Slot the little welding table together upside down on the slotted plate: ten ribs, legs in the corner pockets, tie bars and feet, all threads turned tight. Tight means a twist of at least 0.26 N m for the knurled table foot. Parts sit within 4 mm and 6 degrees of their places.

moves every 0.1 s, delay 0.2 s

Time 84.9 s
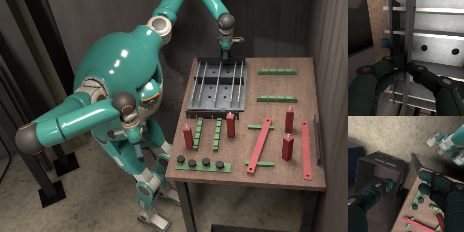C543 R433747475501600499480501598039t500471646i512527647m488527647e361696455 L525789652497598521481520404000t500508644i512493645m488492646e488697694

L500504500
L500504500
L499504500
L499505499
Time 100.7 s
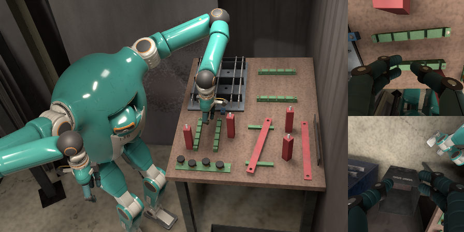C543 R396747439501600499496501600039t500471646i512527647m488527647e322696431 L494785544497599510466509406013t500515645i512486647m488485647e516708607

L521466495
L534470491
L544478488
L550486486
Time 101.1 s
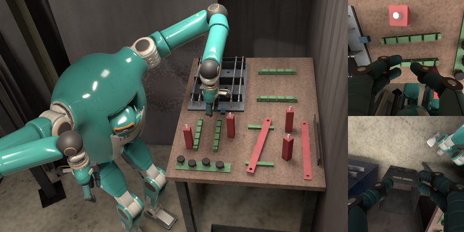C543 R396747439501600499496501600039t500471646i512527647m488527647e322696431 L500771542497599510466508406013t500515645i512486647m488485647e515704609

L552493486500502499500e505501485
L552499487499506497500e505502483
L552502486499511495500e505504484
L551506486498516494500e505506484
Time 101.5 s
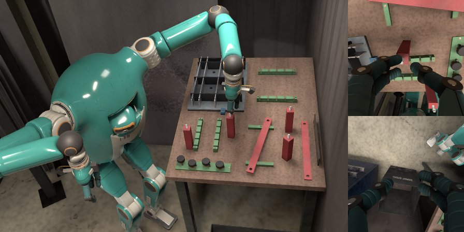C543 R396747439501600499496501600039t500471646i512527647m488527647e322696431 L522766535497599510464508407013t500515645i512486647m488485647e516704605

L551509486498519493500e505508484
L551510486499522491500e504508485
L551511487499525489500
L551513487500528488500
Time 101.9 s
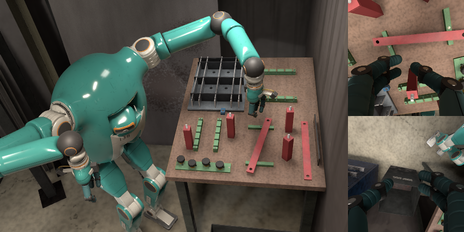C543 R396747439501600499496501600039t500471646i512527647m488527647e322696431 L545768528508600506443509418013t500515645i512486647m488485647e518706597

L550516486502529487500
L549518486503530486500
L548519486505531485500
L548521487507532484500
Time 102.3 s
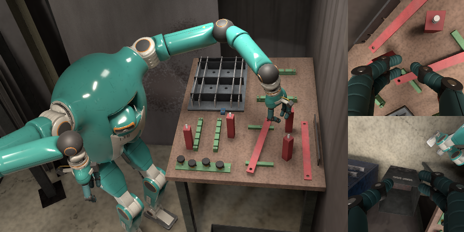C543 R396747439501600499496501600039t500471646i512527647m488527647e322696431 L567774522526597500418522448013t500515645i512486647m488485647e519711590

L546523487508531483500
L541526489509528484500
L535527490509525485500
L524524492506518489500
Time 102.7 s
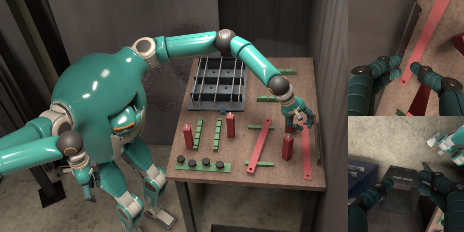C543 R396747439501600499496501600039t500471646i512527647m488527647e322696431 L586781516544590494411543486013t500515645i512486647m488485647e520718582

L513519495504510494500
L505511498502505497500
L501504499
hold
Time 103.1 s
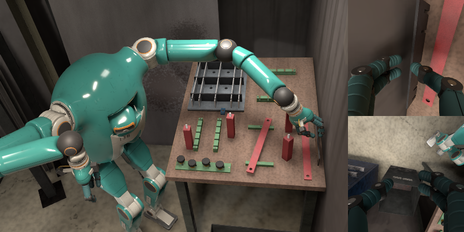C543 R396747439501600499496501600039t500471646i512527647m488527647e322696431 L597791512555582489419557514013t500515645i512486647m488485647e520725576

hold
L500504499
L501507498499499500500
L501508497
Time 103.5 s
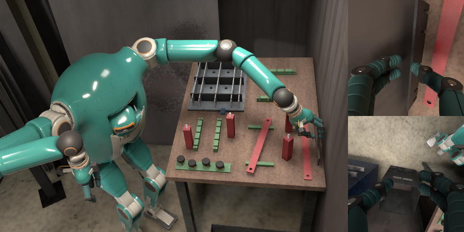C543 R396747439501600499496501600039t500471646i512527647m488527647e322696431 L598792512556582488419557515013t500515645i512486647m488485647e520726576

L501507497
L500509499
L500511500
L500511500
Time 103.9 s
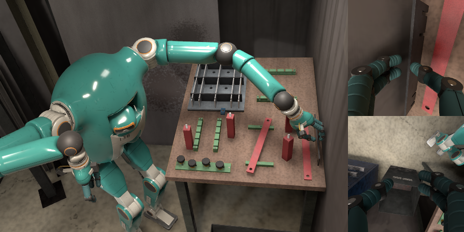C543 R396747439501600499496501600039t500471646i512527647m488527647e322696431 L598795511556582488419557514013t500515645i512486647m488485647e519728574

L500509500
L500505500
hold
hold
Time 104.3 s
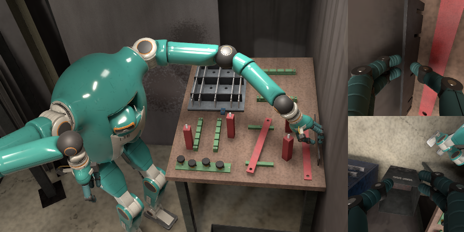C543 R396747439501600499496501600039t500471646i512527647m488527647e322696431 L598800511556582488419557514013t500515645i512486647m488485647e519730573

Lt500497501i500505500m500504500
Lt500496501i500506500m500505500
Lt500496500m500505500
Lt500494500i500506500m500505500
Lt500499500i500501500m500506500
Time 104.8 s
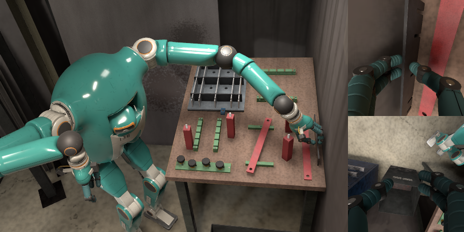C543 R396747439501600499496501600039t500471646i512527647m488527647e322696431 L598800511556582488419557514008t500513646i512489647m488488647e519731573

Lt500493497i500506497m500505498
Lt500481490i500516492m500514493
Lt500470481i500523487m500522487
Lt500468478i500524486m500523486
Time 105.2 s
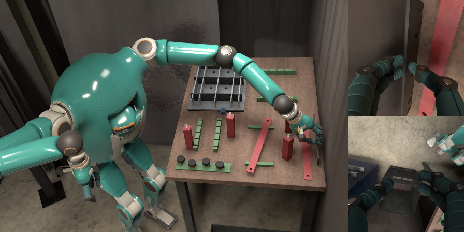C543 R396747439501600499496501600039t500471646i512527647m488527647e322696431 L598800511556582488419557514004t500512646i512491648m488491648e519730573

L500495500t500468479i500524487m500521488
L500490500m500520489
L500483500
L500480500
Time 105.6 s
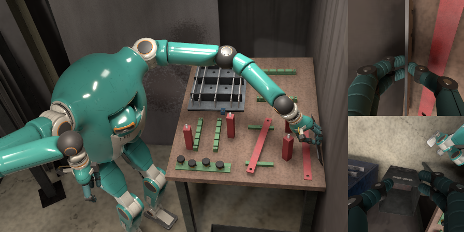C543 R397747439501600499496501600039t500471646i512527647m488527647e322696431 L598800511556582488419557514000t500510645i512494645m488495645e519730573

L500484500
hold
hold
hold
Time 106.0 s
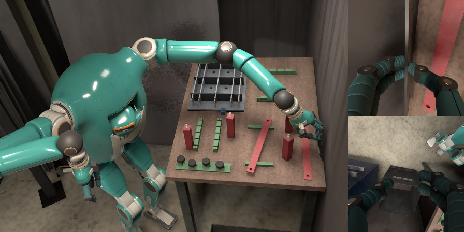C543 R397747439501600499496501600039t500471646i512527647m488527647e322696431 L598794511556582488419557514000t500510645i512494645m488494645e520727575

L499489500
L499478500
L500465500
L499457501500499500500
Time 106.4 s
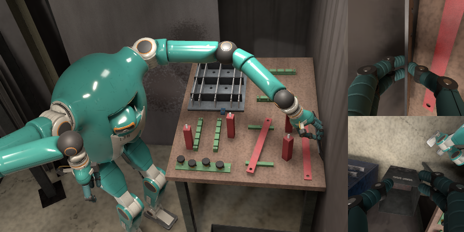C543 R397747439501600499496501600039t500471646i512527647m488527647e322696431 L598792511556582488419557514000t500510645i512494645m488494645e520726575

L494452505498495502500
L487454510496490506500
L479459517495486507500e498474520
L473466522495485507500e497475526
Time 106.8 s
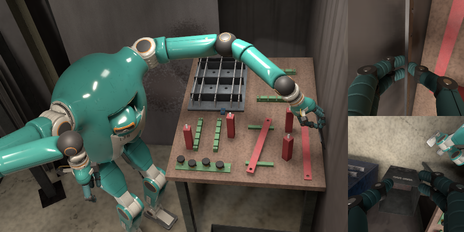C543 R397747439501600499496501600039t500471646i512527647m488527647e322696431 L597775512555583488418556511000t500510645i512494645m488494645e520717579

L468475526496485508500e495480530
L465479528496485508500
L464484529496484507500
L462489530496484507500
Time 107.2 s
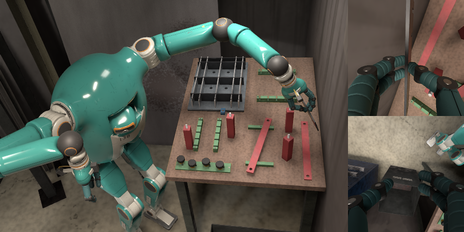C543 R397747439501600499496501600039t500471646i512527647m488527647e322696431 L586760522547588493412546489000t500510645i512494645m488494645e519707590

L461491531496484507500
L461493532497484507500
L460496532498484507500
L460499532498483507500
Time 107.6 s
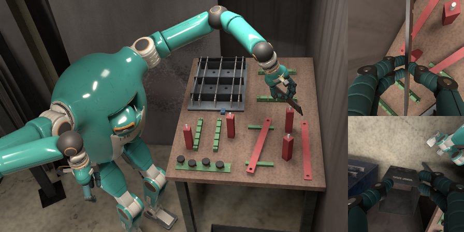C543 R396747439501600499496501600039t500471646i512527647m488527647e322696431 L570755535539592497413536465000t500510645i512494645m488494645e515703605

L460501533498483507500t500468478i500522488m500520489
L460503533499483507500
L460505532499483506500
L460507532499483506500
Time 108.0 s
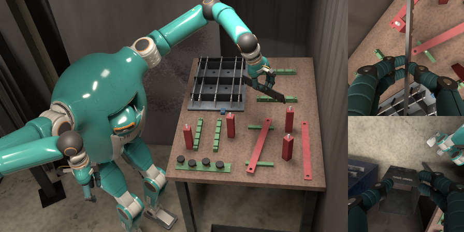C543 R396747439501600499496501600039t500471646i512527647m488527647e322696431 L553754550530595503422526443000t500510645i512494645m488494645e510700619

L460510532500483506500
L461512531500483506500
L463515530501483506500
L465518529501483505500
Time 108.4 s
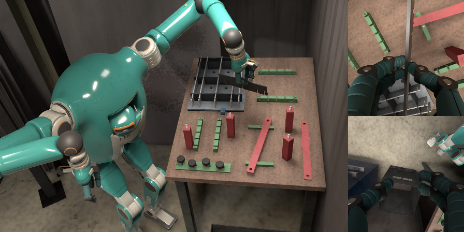C543 R396747439501600499496501600039t500471646i512527647m488527647e322696431 L535758565521598508437519425000t500510645i512494645m488494645e501699632

L466523527501483505500
L469527525502483505500e484502516
L475531521502485505500
L482532514502487504500
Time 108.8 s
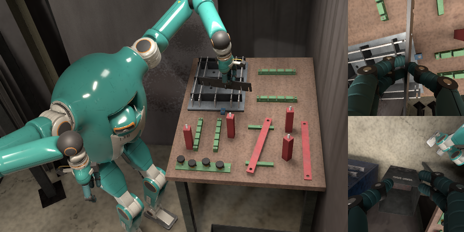C543 R396747439501600499496501600039t500471646i512527647m488527647e322696431 L520767578511599513457516411000t500510645i512494645m488494645e492697642

L489528509502490503500
L495520504501494502500
L499510501
L500502500
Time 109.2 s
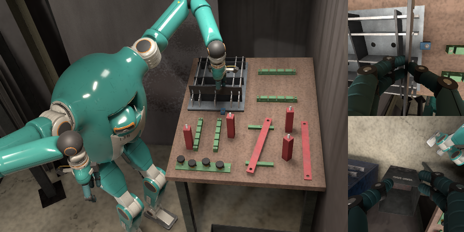C543 R396747439501600499496501600039t500471646i512527647m488527647e322696431 L512780586503599517475517405000t500510645i512494645m488494645e490699644

L500498499500500500500
hold
L500499500
L500499500500500501500
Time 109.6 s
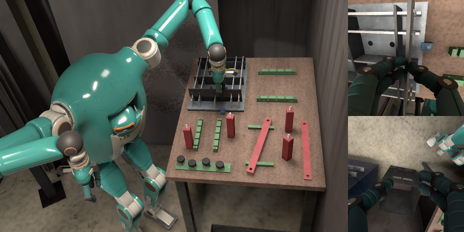C543 R396747439501600499496501600039t500471646i512527647m488527647e322696431 L511783586502598517477517404000t500510645i512494645m488494645e491699643

L500501499499498502500
L500503498498496503500
L500504499498497503500
L500504499i500521489
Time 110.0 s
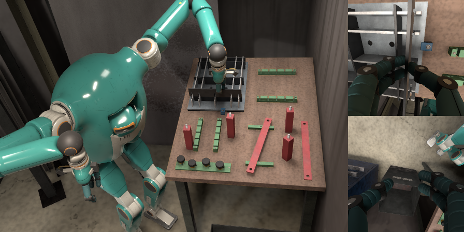C543 R396747439501600499496501600039t500471646i512527647m488527647e322696431 L511784586500599517478516404000t500510645i512494645m488494645e491699643

L500504499
L499504500
L499504500
L500505500
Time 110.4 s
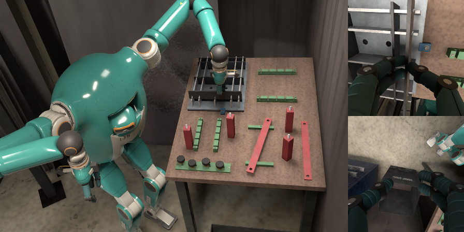C543 R396747439501600499496501600039t500471646i512527647m488527647e322696431 L511786585498599515480514403000t500510645i512494645m488494645e492699642

L500505500
L500504500
L500504500
L500504500
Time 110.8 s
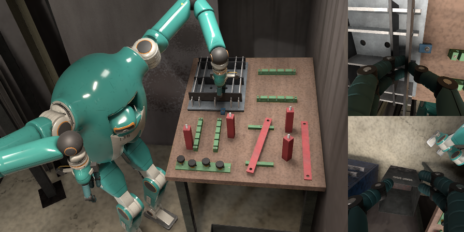C543 R396747439501600499496501600039t500471646i512527647m488527647e322696431 L511789585498599515480514403000t500509645i512494645m488494645e493700642

L499504500
L500504499
L500504499
L500505500
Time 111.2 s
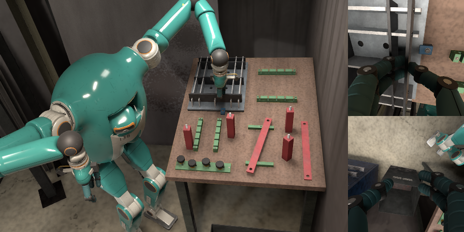C543 R396747439501600499496501600039t500471646i512527647m488527647e322696431 L511791585498599515480514403000t500509645i512494645m488494645e494700641

L499505500t500467477i500521490
L499504500
L500504500
L500504500
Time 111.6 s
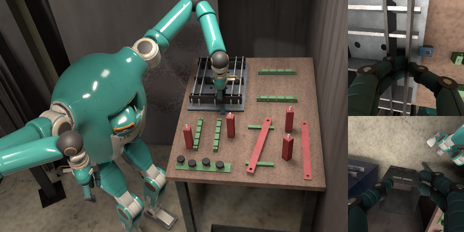C543 R396747439501600499496501600039t500471646i512527647m488527647e322696431 L511794585498599515480514403000t500509645i512494645m488494645e495701640

L500504500
L500505500
L500505500
hold
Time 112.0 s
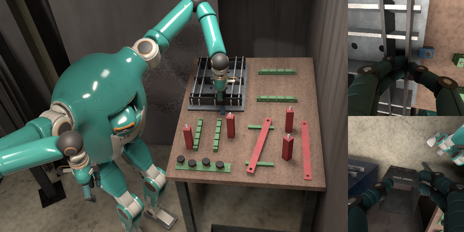C543 R396747439501600499496501600039t500471646i512527647m488527647e322696431 L511796585498599515480514403000t500509645i512494645m488494645e496701639

L500500500
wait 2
L500502500t500477487i500514494m500514494
Lt500494498i500504499m500503499
Lt500501500i500499500m500499500
L500501500t500502500i500498500m500498500
L500500500t500502500i500497500m500497500
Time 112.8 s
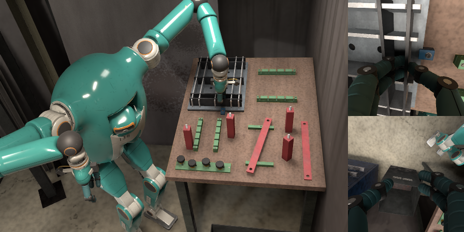C543 R396747439501600499496501600039t500471646i512527647m488527647e322696431 L511797585498599515480514403000t500510645i512493646m488493646e496702639

L500497500i500498500
L500488500t500501500
L501479499499501500500t500503499i500496500m500497500
L507474491499504500500t500512500i500487501m500487501
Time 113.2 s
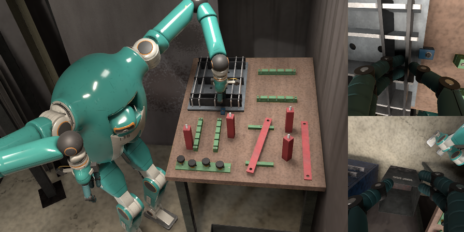C543 R396747439501600499496501600039t500471646i512527647m488527647e322696431 L511796585497599515480514403005t500513645i512490646m488490646e496702639

L514472481499508500500t500515500i500483500m500484500
L521473471499510500500i500487500m500486500
L527476463498510500500t500506500m500492500
L530479459498510500500
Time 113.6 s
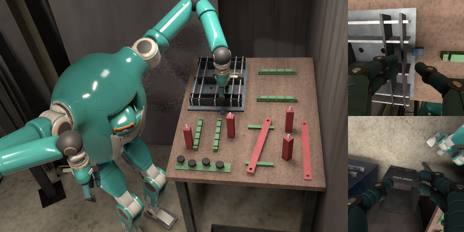C543 R396747439501600499496501600039t500471646i512527647m488527647e322696431 L515785580499599514472513405030t500525645i512477646m488478646e495700639

L530481458499510499500e526503467
L531483458499510499500i500499500e524500464
L531485458498510500500e522502463
L531487457498510500500e520504463
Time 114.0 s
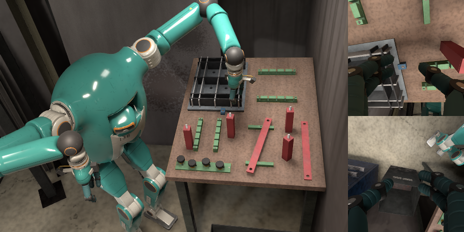C543 R396747439501600499496501600039t500471646i512527647m488527647e322696431 L528775561501599511458511410038t500528645i512473646m488473646e506702627

L531488457498510499500
L532489456498509499500
L532491457499509500500
L532492456498510500500
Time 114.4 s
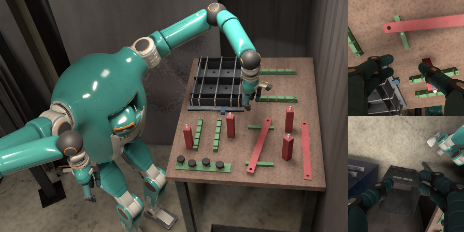C543 R396747439501600499496501600039t500471646i512527647m488527647e322696431 L539770544503600508446509416039t500528645i512473646m488473646e514703610

L532494457498510499500
L532496457498510499500
L532498457498511500500
L529502461499511500500
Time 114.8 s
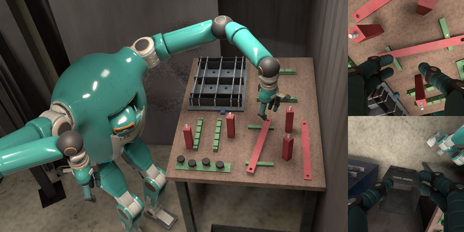C543 R396747439501600499496501600039t500471646i512527647m488527647e322696431 L555766522503600505433506426039t500528645i512472646m488473646e519706589

L527506465499510499500
L520510475498508499500
L512513485498507499500
L506510494499504499500
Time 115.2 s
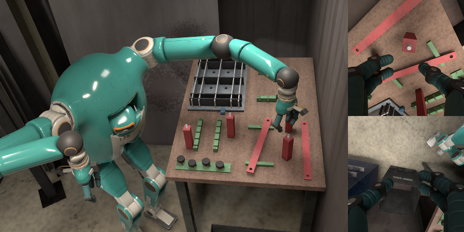C543 R396747439501600499496501600039t500471646i512527647m488527647e322696431 L565767507503600503423504436039t500528645i512472646m488473646e517711564

hold
L501501501
hold
hold
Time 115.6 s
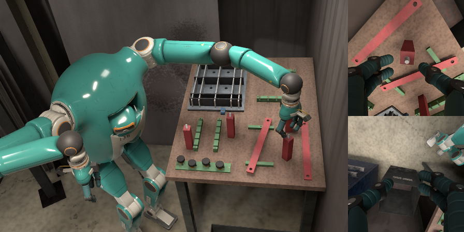C543 R396747439501600499496501600039t500471646i512527647m488527647e322696431 L568771502504600501419504442039t500528645i512472646m488473646e515714557

hold
L500509498
L499518496501501500500
L499521497
L500518499
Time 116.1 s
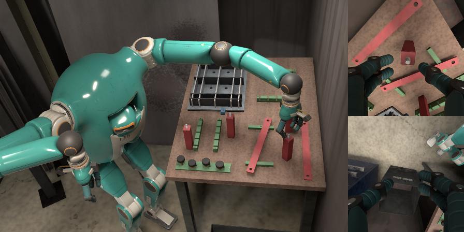C543 R396747439501600499496501600039t500471646i512527647m488527647e322696431 L568771503504600501419504441039t500528645i512472646m488473646e515715557

L500516501
L500515501
L500512500
L500509500
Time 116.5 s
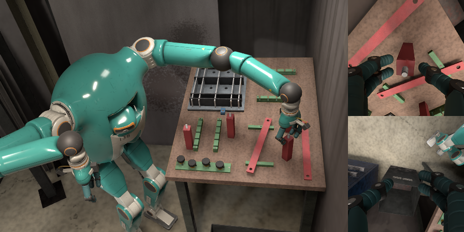C543 R396747439501600499496501600039t500471646i512527647m488527647e322696431 L568780502504600502419505442039t500528645i512472646m488473646e515719555

L500504500
L500501500
Lt500496500i500503500m500504500
Lt500495500i500504500
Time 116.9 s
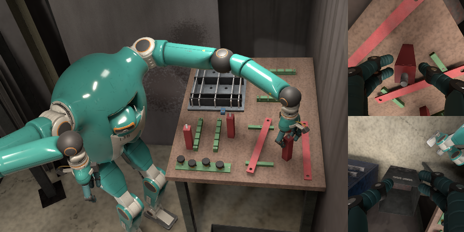C543 R396747439501600499496501600039t500471646i512527647m488527647e322696431 L568784502504600502419505442039t500528645i512472646m488473646e515721555

Lm500504500
Lt500495500i500504500m500504500
Lt500496500i500504500m500504500
Lt500496500i500504500m500504500
Lt500501500i500504500m500499500
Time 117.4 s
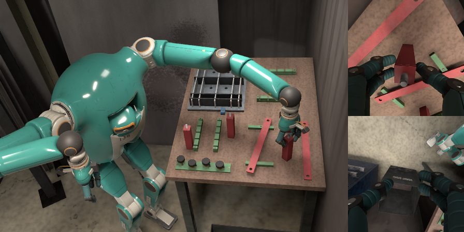C543 R396747439501600499496501600039t500471646i512527647m488527647e322696431 L568784502504600502419505442028t500522645i512477646m488478646e515721555

Lt500493498i500504499m500505499
Lt500480492i500513495m500515495
Lt500469484i500522491m500524490
Lt500468482i500525489m500525489
L500496500t500468482i500525489m500526489
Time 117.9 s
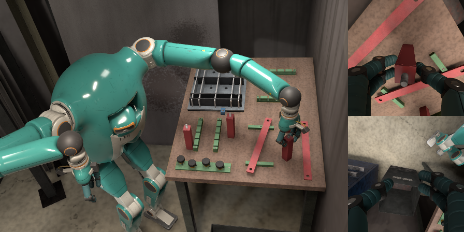C543 R396747439501600499496501600039t500471646i512527647m488527647e322696431 L568784502504600502419505442024t500521645i512479646m488479646e515721555

L500491500t500469483i500526489
L500484500
L500481500
L500485500
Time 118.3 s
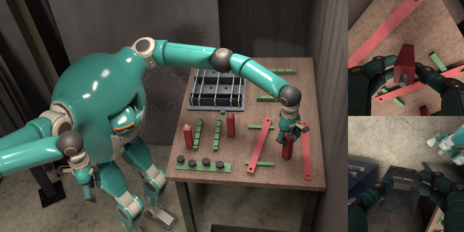C543 R396747439501600499496501600039t500471646i512527647m488527647e322696431 L568783502504600502419505442022t500519644i512480646m488480646e515721555

hold
hold
hold
L497491504500497500500
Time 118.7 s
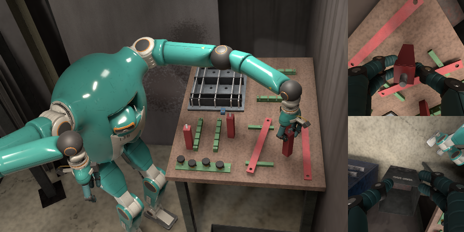C543 R396747439501600499496501600039t500471646i512527647m488527647e322696431 L568777502504600502419505442022t500519644i512480646m488480646e515718556

L494483510500494500500
L489477522500492500500e508480537
L483478532500490500500e509478549
L479480540500489500500e505479558
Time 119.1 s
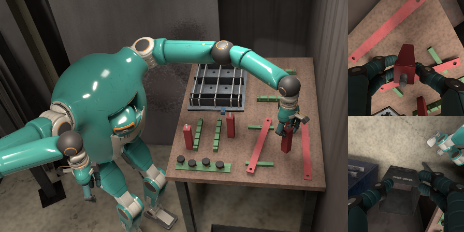C543 R396747439501600499496501600039t500471646i512527647m488527647e322696431 L566773505504600502422505438022t500519644i512480646m488480646e516716560

L477484545500489500500
L476484546500489501500
L476487546500489501500
L476489547501489501500
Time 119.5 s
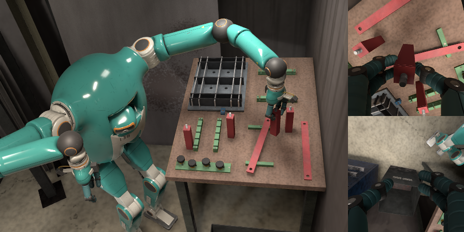C543 R396747439501600499496501600039t500471646i512527647m488527647e322696431 L558765523504600503433505426022t500519644i512480646m488480646e519707584

L476491547501490500500
L475492547500490500500
L475494548500489501500
L475496548500489501500
